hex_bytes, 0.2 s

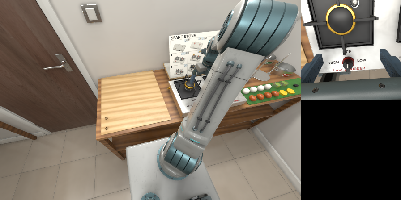R 308 520 523, 0 100 0, 98 1 21, 103. Base. Head -14 54. Camera 727, 0 81 58, 100 0 0

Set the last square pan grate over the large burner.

6E19446A4800800800000800800800800800
